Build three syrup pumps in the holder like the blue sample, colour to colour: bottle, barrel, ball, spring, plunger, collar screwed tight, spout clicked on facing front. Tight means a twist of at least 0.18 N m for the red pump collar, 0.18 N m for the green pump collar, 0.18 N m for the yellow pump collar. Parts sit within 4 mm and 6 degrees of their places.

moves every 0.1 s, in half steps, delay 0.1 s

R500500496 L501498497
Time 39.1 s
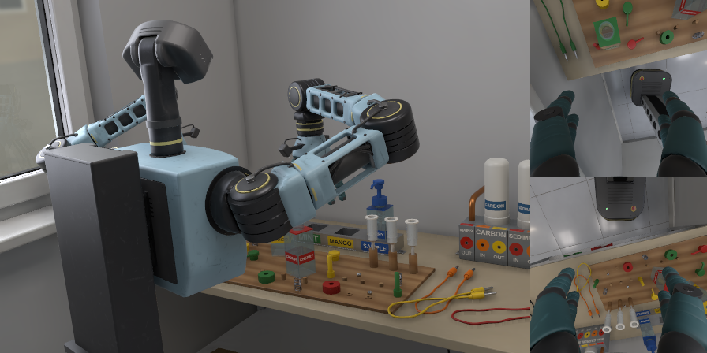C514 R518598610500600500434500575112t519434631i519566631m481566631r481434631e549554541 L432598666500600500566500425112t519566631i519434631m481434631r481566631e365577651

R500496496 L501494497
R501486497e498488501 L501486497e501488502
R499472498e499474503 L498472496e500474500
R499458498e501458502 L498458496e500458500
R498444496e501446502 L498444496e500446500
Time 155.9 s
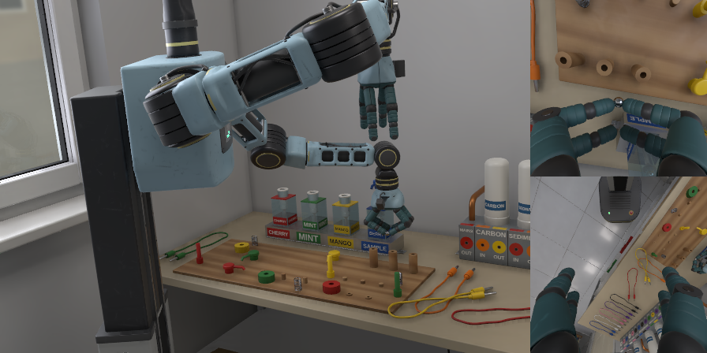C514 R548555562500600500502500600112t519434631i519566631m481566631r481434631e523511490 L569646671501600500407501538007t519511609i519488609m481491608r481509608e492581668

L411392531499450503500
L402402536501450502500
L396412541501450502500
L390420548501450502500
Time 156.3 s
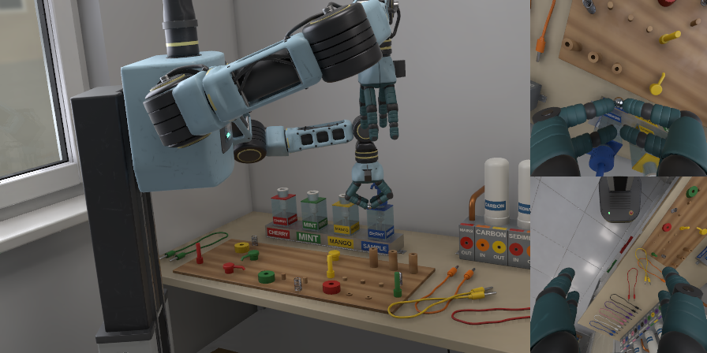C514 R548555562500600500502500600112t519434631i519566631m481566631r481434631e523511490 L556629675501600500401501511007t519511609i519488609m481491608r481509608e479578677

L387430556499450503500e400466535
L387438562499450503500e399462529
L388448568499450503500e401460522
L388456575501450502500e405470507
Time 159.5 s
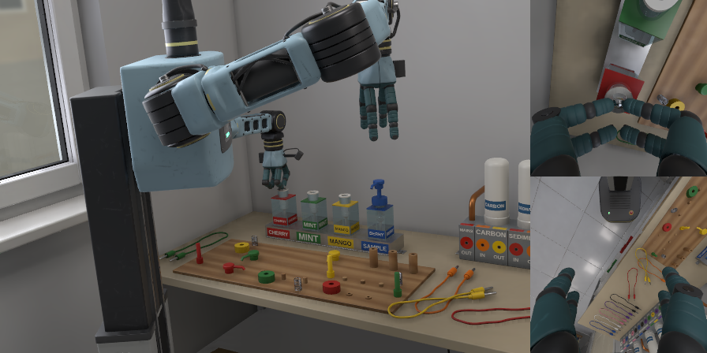C514 R548555562500600500502500600112t519434631i519566631m481566631r481434631e523511490 L498633750500600500469500405009t519512609i519487609m481490608r481510608e456567686

Lm500495500r500505500
Li500498500m500496501r500504501
Lm500497501r500503501
L498496496
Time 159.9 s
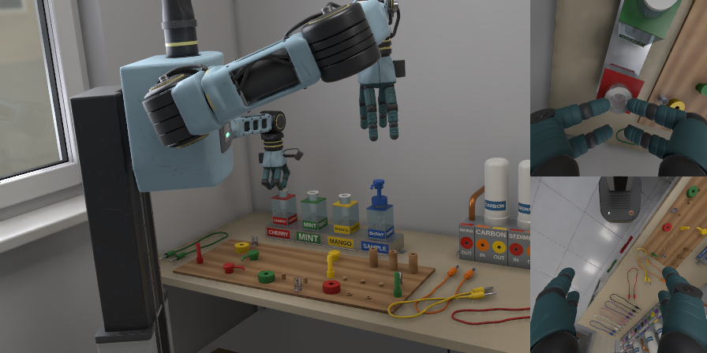C514 R548555562500600500502500600112t519434631i519566631m481566631r481434631e523511490 L498633750500600500469500405017t519517609i519483609m481485608r481515608e456567686

L498482496
L497470497
L497470499
Lr500501500
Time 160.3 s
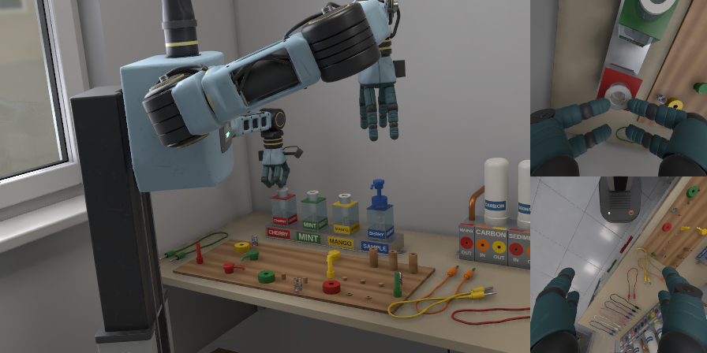C514 R548555562500600500502500600112t519434631i519566631m481566631r481434631e523511490 L497631750500600500470500405017t519517609i519483609m481484609r481516609e455567686

hold
hold
hold
L497492497e495492504
L497486497
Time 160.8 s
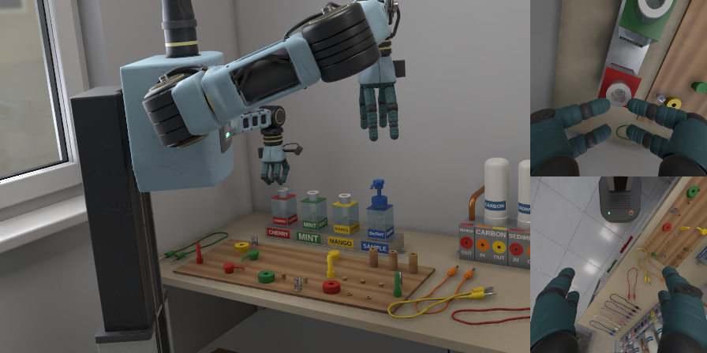C514 R548555562500600500502500600112t519434631i519566631m481566631r481434631e523511490 L498629750500600500470500405017t519517609i519483609m481484609r481517609e455567687

hold
hold
L498496496
hold
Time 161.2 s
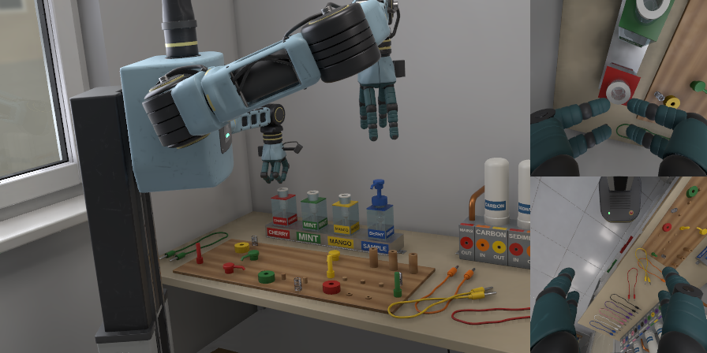C514 R548555562500600500502500600112t519434631i519566631m481566631r481434631e523511490 L497628750500600500469500405017t519517609i519483609m481484609r481517609e454566687

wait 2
Lt500502503i500498503m500497503r500502503
Lt500512513i500488513m500488513r500512513
Lt500528521i500470522m500470522r500530522
Lt500539519i500458519m500458520r500542520
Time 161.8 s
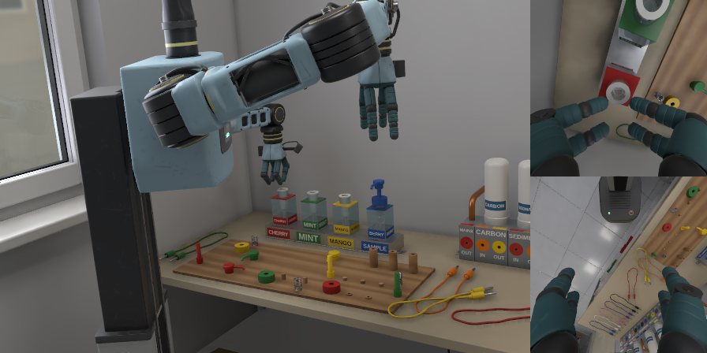C514 R548555562500600500502500600112t519434631i519566631m481566631r481434631e523511490 L498628750500600500469500405029t519523617i519478616m481478616r481522616e454566687

Lt500537510i500462511m500462512r500538512
Li500474502m500474502r500525502
Lt500511499r500512499
Lm500495499
